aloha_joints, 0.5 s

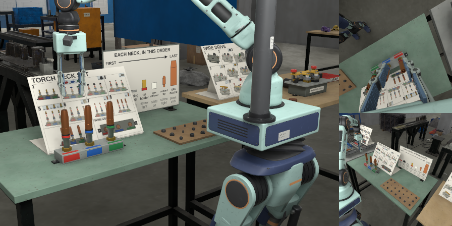R joints -45 41 1 68 -1 70 60, 460 430 271, 1 1 -100, 25 97 1, 46. Torso joints 431. Base. Camera -822 1045 586, 75 -60 -28, -62 -78 0
[-0.780, 0.721, 0.011, 1.186, -0.010, 1.220, 1.044, 0.33, 0.431, 0.000, 0.000, 0.000]

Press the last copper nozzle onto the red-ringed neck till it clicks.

[-0.781, 0.721, 0.012, 1.186, -0.008, 1.226, 1.046, 0.33, 0.431, 0.000, 0.000, 0.000]
